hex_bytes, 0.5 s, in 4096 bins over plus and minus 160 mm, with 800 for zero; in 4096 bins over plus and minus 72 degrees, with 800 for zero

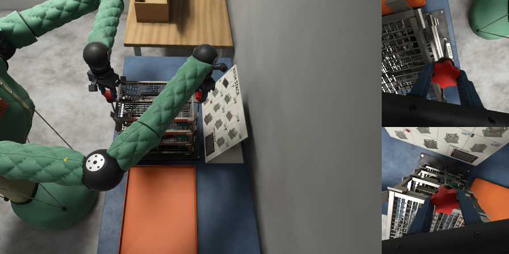R 85 864 700, 0 100 0, 54 0 -84, 41. L -285 866 690, -1 100 0, -91 -1 41, 40. Base. Camera 1221, 5 85 53, 100 -5 0

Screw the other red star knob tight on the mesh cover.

7FC7FE7FF8037FCE66B678047FA8028007F6E69B7C800800800
